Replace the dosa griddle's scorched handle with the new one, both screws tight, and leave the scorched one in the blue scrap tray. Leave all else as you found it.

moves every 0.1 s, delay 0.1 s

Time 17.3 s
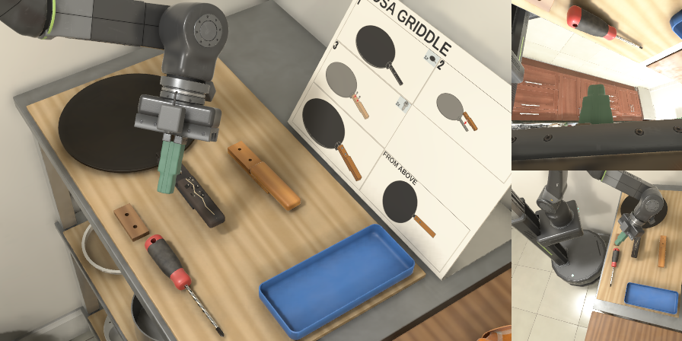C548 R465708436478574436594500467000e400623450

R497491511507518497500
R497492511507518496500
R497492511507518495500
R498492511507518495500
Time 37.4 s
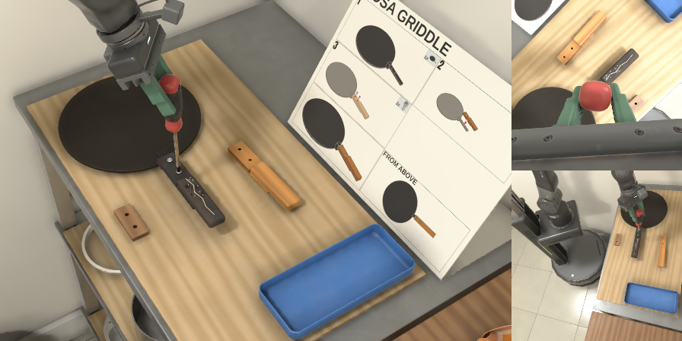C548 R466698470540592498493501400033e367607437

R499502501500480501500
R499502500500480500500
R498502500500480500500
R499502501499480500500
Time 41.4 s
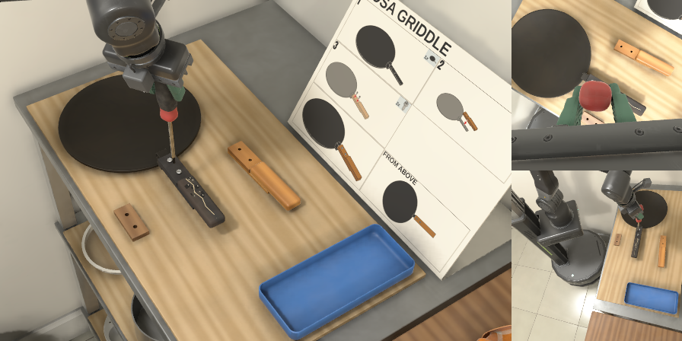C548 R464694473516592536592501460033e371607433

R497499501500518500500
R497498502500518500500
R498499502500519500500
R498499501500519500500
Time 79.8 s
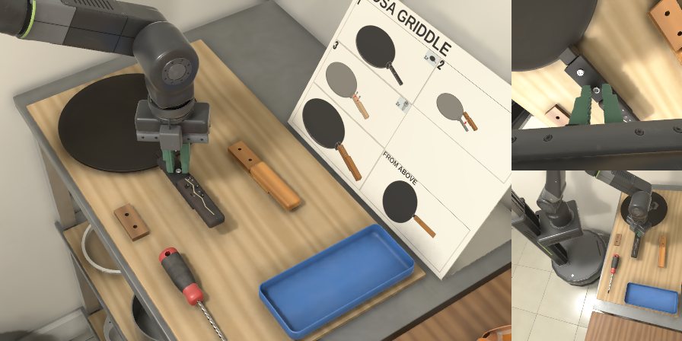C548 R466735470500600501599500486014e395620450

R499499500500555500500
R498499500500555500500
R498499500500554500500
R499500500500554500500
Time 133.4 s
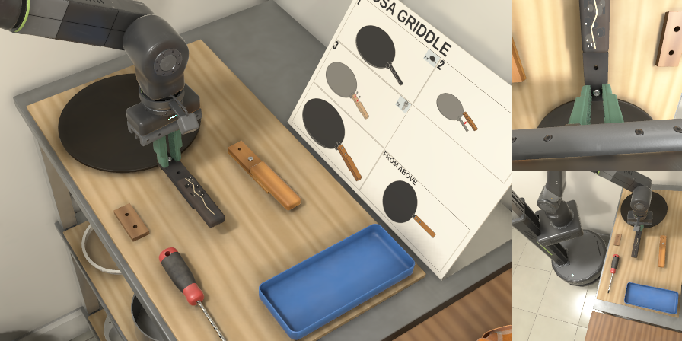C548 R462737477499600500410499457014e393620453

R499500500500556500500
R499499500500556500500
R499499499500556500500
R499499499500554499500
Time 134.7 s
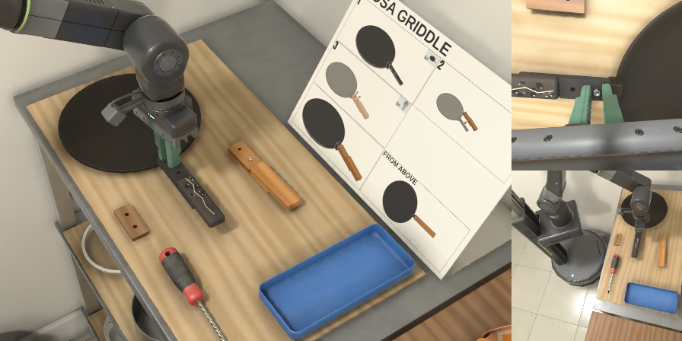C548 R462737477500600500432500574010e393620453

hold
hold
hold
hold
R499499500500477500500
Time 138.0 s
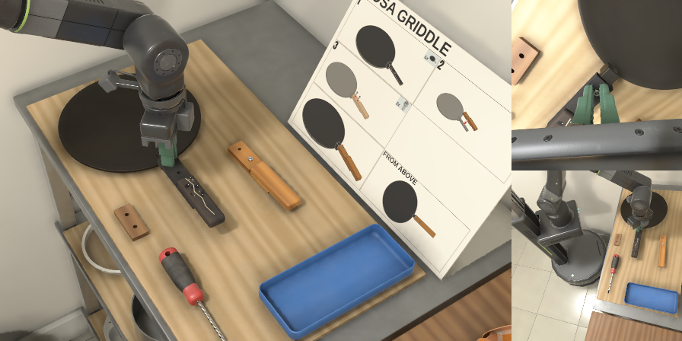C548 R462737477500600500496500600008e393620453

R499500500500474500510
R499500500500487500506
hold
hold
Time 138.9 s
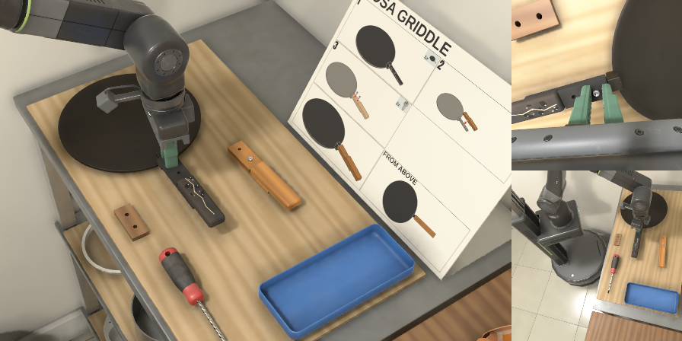C548 R461737477499600500465500594014e394620453

R499499500500554499500
R499499500500556499500
R499499499500556500500
R499499499500556500500
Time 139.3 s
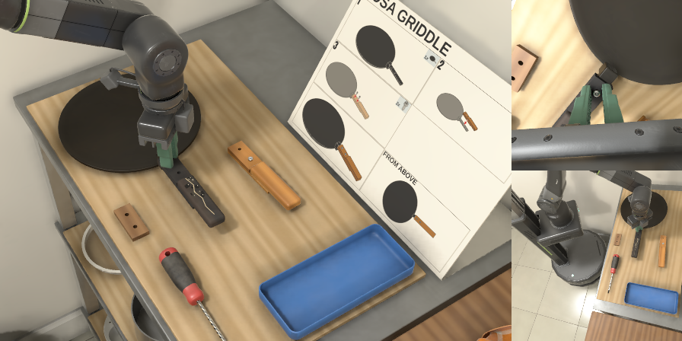C548 R461737477500600500535500594014e393620453

R499499500500556500500
R498499500500556500500
R499500500500556500500
R499500500500556500500
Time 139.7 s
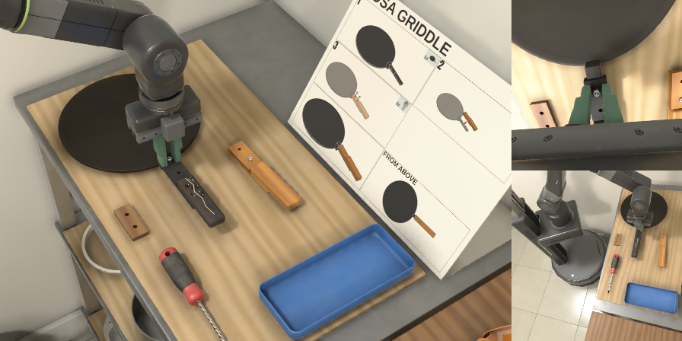C548 R461737477500600500596500528014e393620453

R499499500500556500500
R499499499500556500500
R499499499500556500500
R499499499500556500500
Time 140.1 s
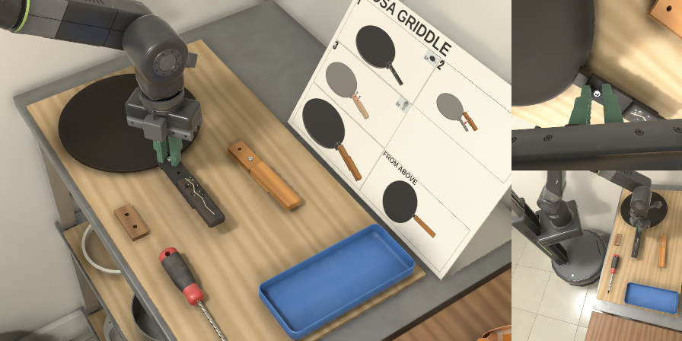C548 R462737477500600500591500458014e393620453

R498499500500556500500
R498499500500556500500
R499499500500556500500
R499499500500556500500
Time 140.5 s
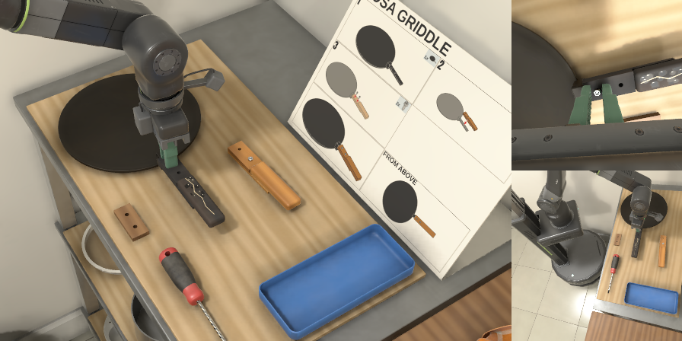C548 R461737477500600500531500405014e393620453

R499500499500556500500
R499500499500556500500
R499499500501556500500
R499499500500556500500
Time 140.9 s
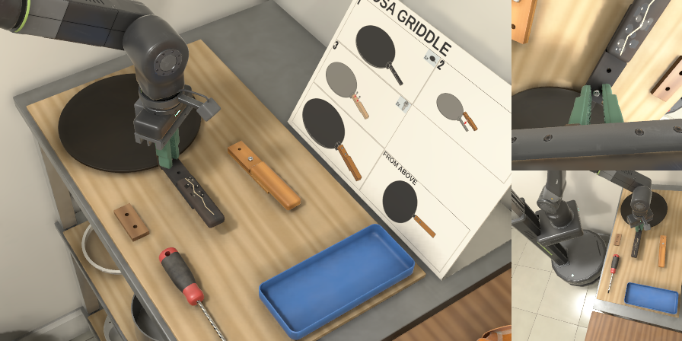C548 R461737477500600500451500413014e394620453

R499499499500556500500
R499499500500555500500
R498499500500556500500
R498499500500556500500
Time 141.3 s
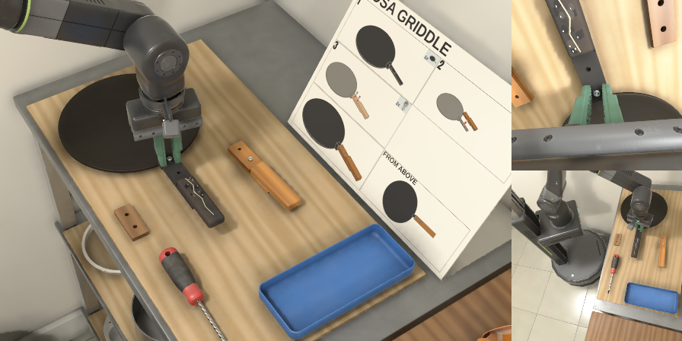C548 R462737477499600500403499477014e394620453

R499499499500556500500
R499499499500553500500
R499499500500541500500
R499499500500526500500
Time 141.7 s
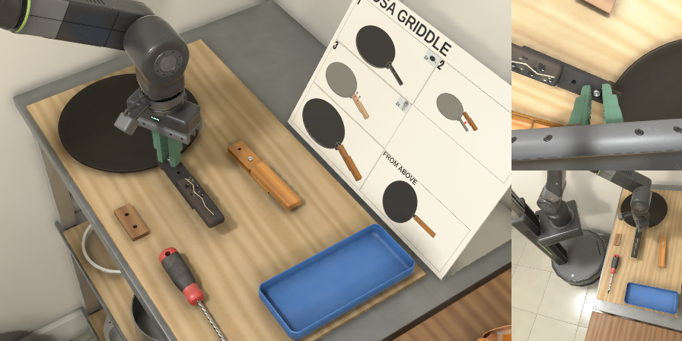C548 R461737477499600500416499554014e394620453

R499499500500513499500
hold
hold
R499499499500500500486
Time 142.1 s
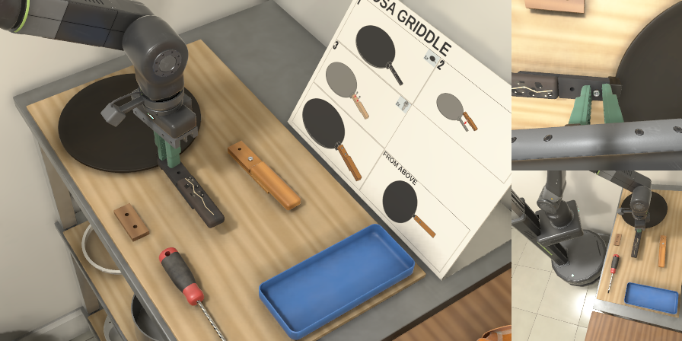C548 R461737477500600501432500574014e393620453

hold
hold
hold
hold
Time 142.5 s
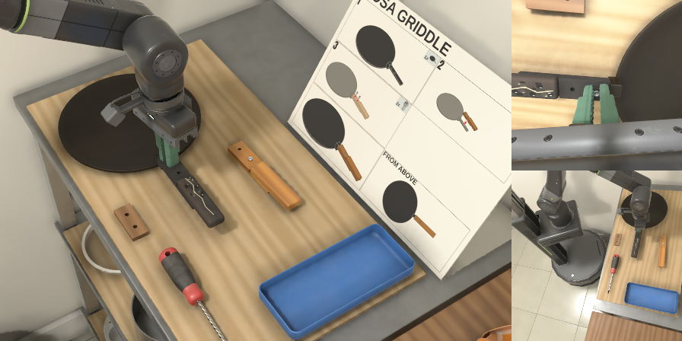C548 R462737477500600500432500574008e393620453

hold
R499500500500477500500
R499500500500454500500
R499500500500445500500
R499500500500444500500
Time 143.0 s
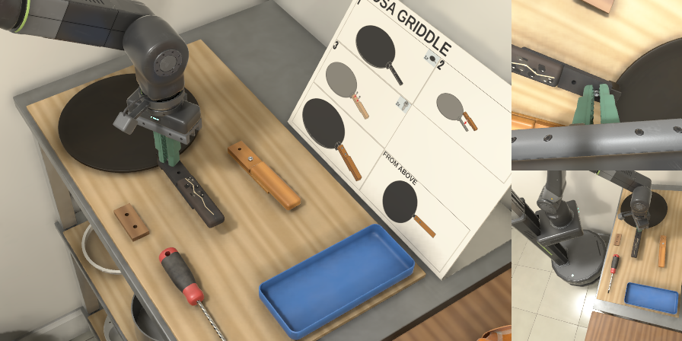C548 R462737477500600500408500539008e393620453

R499500500500444500500
R499500500500444500500
R499500500500444500500
R498500500501444500500
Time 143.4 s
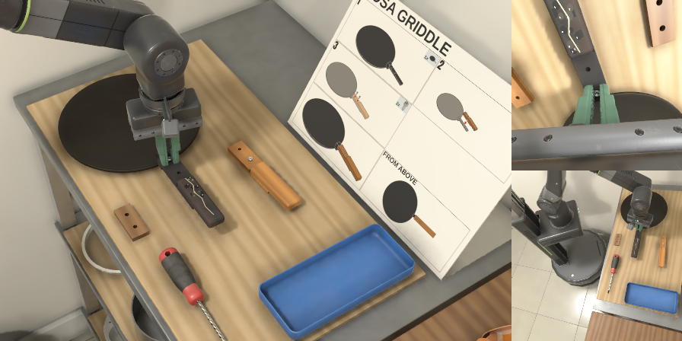C548 R462737477499600500409499459008e394620453

R498500500501444500500
R498500500500444500500
R498500500500444500500
R498500500500444500500
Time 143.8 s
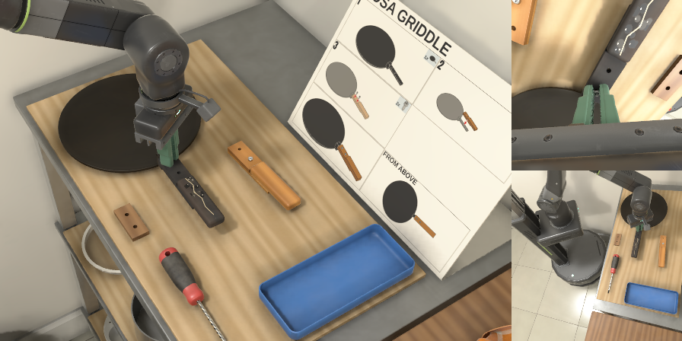C548 R462737477500600500479500402008e393620453

R498500500500444500500
R498500500500444500500
R498500500500444500500
R498500500500444500500
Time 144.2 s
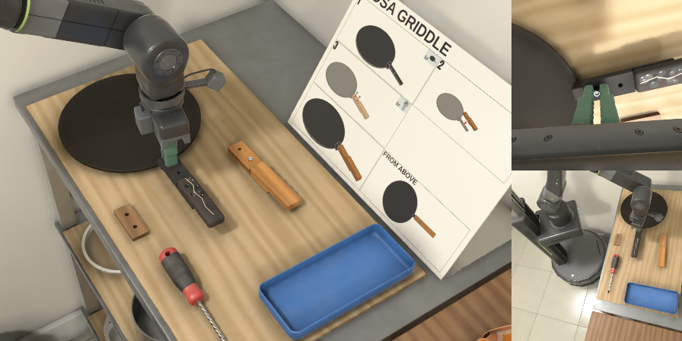C548 R462737477500600500548500413008e393620453

R498500500500444500500
R498500500501444500500
R498500500501444500500
R498500499500444500500
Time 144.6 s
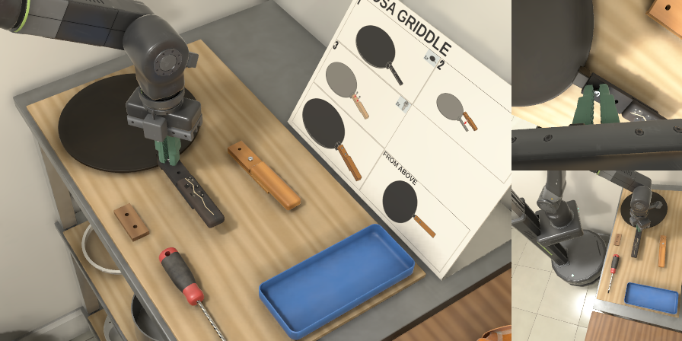C548 R462737477500600500597500476008e393620453

R499500499500444500500
R499500500500444500500
R499500500500444499500
R499500500500444499500
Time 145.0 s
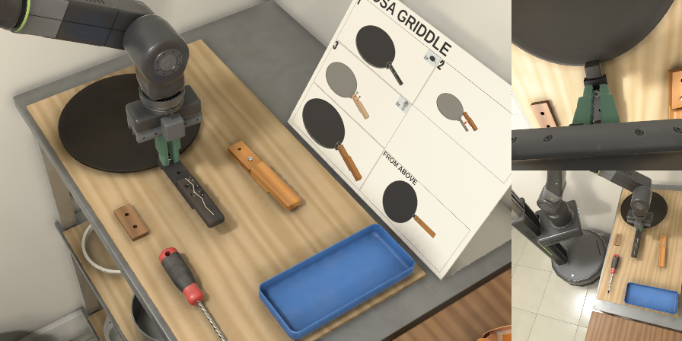C548 R462737477499600500583500555008e393620453

R499500500500444500500
R499500500500444500500
R499500500500444500500
R499500500500447500500
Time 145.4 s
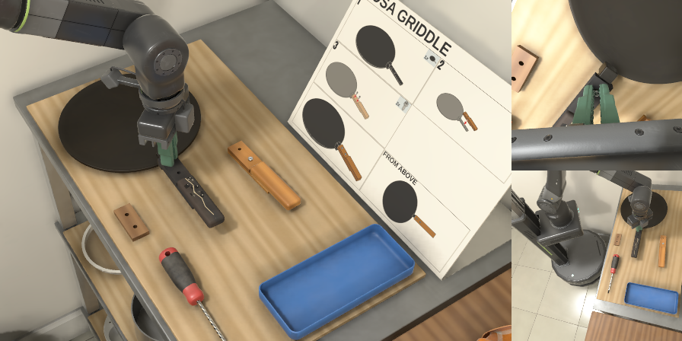C548 R461737477500600500506500600008e393620453

R499500500501459500500
R499500499501474500500
R499499499500487500500
R499497500
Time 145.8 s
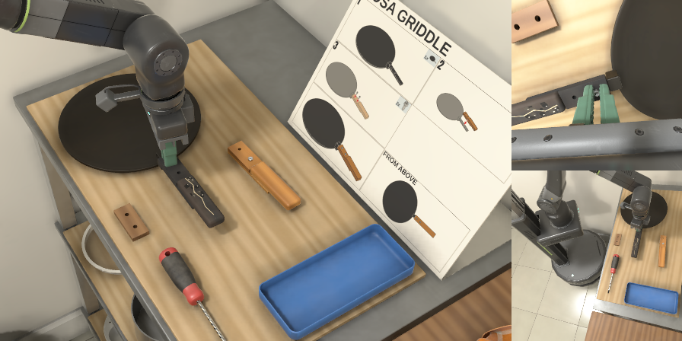C548 R461737477499600500464499593008e393620453

hold
hold
hold
R500493500
R503487501500502499500
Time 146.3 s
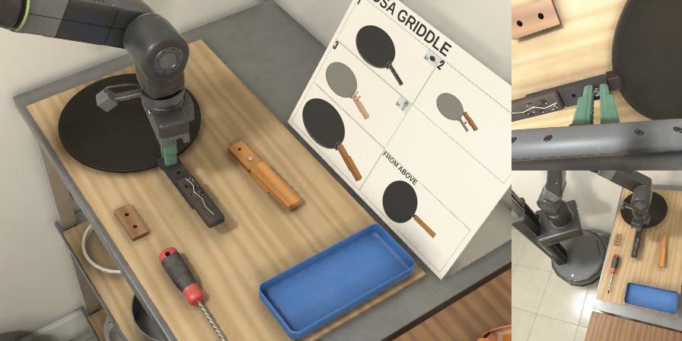C548 R462736477499600500463500593008e393620453

R514488506500508499500
R525492511500513500500
R533497514500517501500
R537499516500519500500
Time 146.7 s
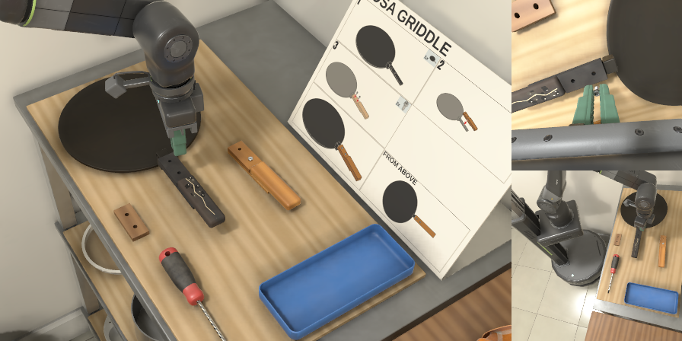C548 R467732480500600500473500596008e395621454

R539501517500518499500
R538503517501516499500
R531507514501511499500
R522509509500505500500
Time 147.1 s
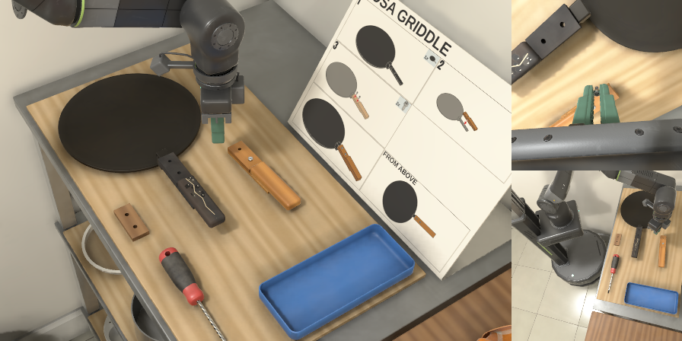C548 R484733487499600500498500600008e407631459

R512510505
R505509502
R501505501
hold
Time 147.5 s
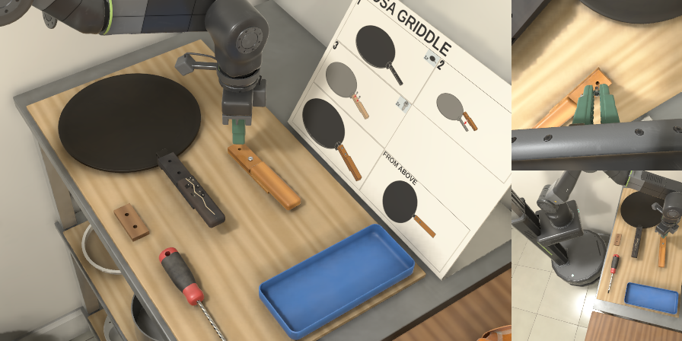C548 R491737490499600500503500600008e412637462

hold
hold
R498503500
R497507500
R498508500
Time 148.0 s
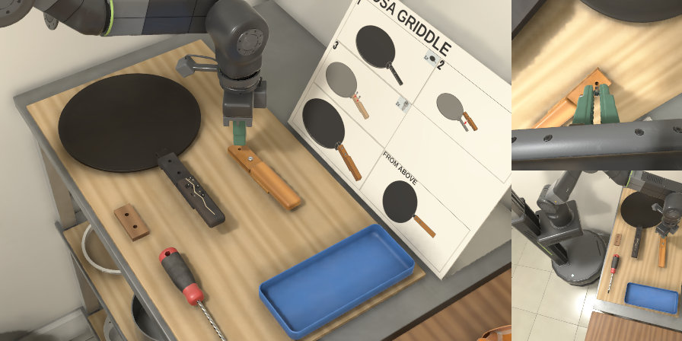C548 R491738490499600500503500600008e413638463

R498506500
R499503499
hold
R499499500
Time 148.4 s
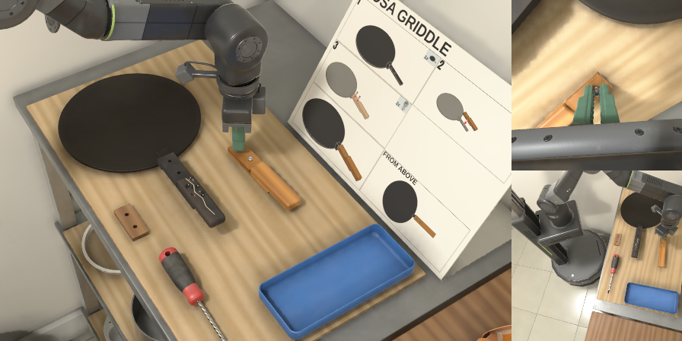C548 R490741490499600500503500600008e414639463

hold
hold
hold
R499503499
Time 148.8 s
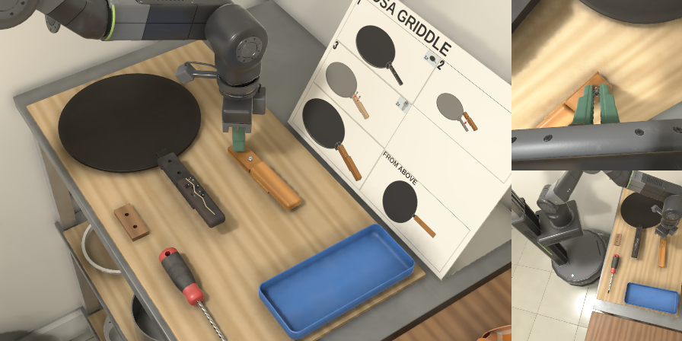C548 R490741491499600500503500600008e414639463

R499506499500500499510
R499505500500500499506
hold
hold
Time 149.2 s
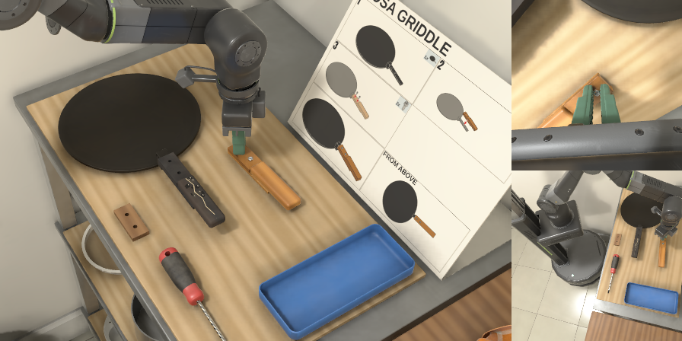C548 R491743491500600500503500600017e414639464

hold
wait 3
R498492499
R499484499
R499475500
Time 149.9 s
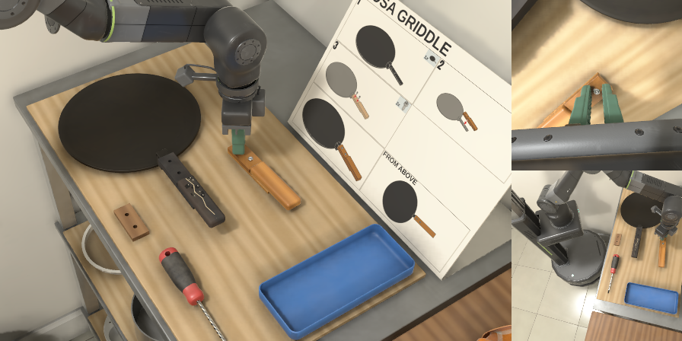C548 R490741490500600500503500600014e414639463

R499474500500504500538
R498482500500523500500
R499493499500543500500
R499499500500553500500
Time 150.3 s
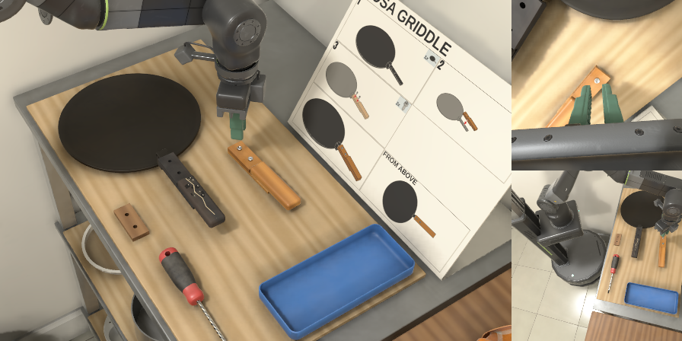C548 R490733490500600500525500597020e411636462

R499500500500556500500
R499499500500556500500
R499499499500555500500
R499499499500555500500
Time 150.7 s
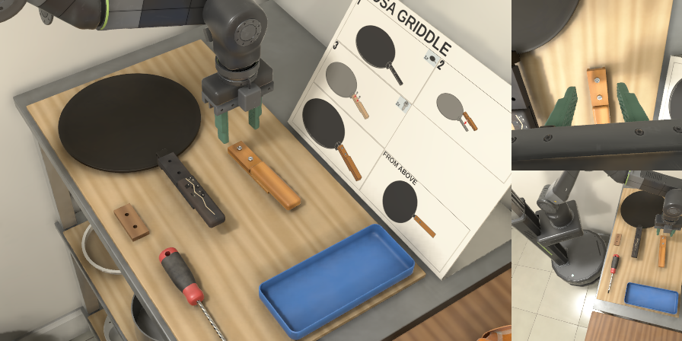C548 R491733490500600500592500539052e411636462

R499499500500556500500
R499499500500556500500
R498499500500555500500
R498499500500555500500
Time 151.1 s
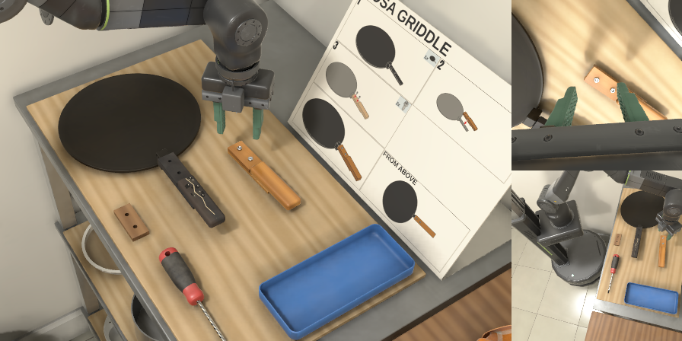C548 R491733490500600500595500469052e411636462

R499498500500556500500
R499499500500556500500
R499499499500555500500
R498499499500555500500
